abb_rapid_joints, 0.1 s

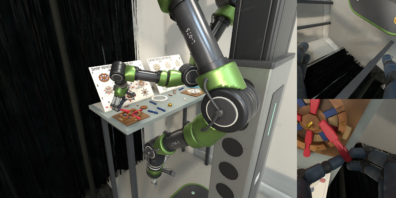R joints -52 22 81 -38 -102 -70, 468 172 861, 17 20 -96, -49 87 9, 5, tips 0 -13 129, 12 13 131, -12 7 130. L joints 2 -40 91 1 -43 -71, 177 138 618, 34 -60 -72, -17 71 -68, 126, tips 0 75 145, 12 -74 147, -12 -74 147. Torso joints 641. Base. Camera -269 586 1225, 71 -62 -35, -67 -74 -4
T_ROB_R: MoveAbsJ [-52.4,21.5,80.6,-37.8,-102.2,-69.7], vmax, fine, tool0;
T_ROB_R: g_MoveTo 5.2;
T_ROB_R: Set_thumb [0.0,-12.6,129.1];
T_ROB_R: Set_index [11.5,12.5,131.1];
T_ROB_R: Set_middle [-11.5,6.8,129.9];
T_ROB_L: MoveAbsJ [1.8,-39.7,91.0,0.7,-42.6,-71.4], vmax, fine, tool0;
T_ROB_L: g_MoveTo 126.1;
T_ROB_L: Set_thumb [0.0,75.2,145.4];
T_ROB_L: Set_index [11.5,-74.1,146.5];
T_ROB_L: Set_middle [-11.5,-74.1,146.5];
Set_torso [641.1];
Set_base [0.0,0.0,0.0];

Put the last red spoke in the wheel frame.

T_ROB_R: MoveAbsJ [-54.3,21.8,79.8,-40.6,-95.2,-88.7], vmax, fine, tool0;
T_ROB_R: g_MoveTo 2.5;
T_ROB_R: Set_thumb [0.0,-11.9,128.5];
T_ROB_R: Set_index [11.5,9.5,129.8];
T_ROB_R: Set_middle [-11.5,7.3,129.7];
Set_base [0.1,0.0,0.0];
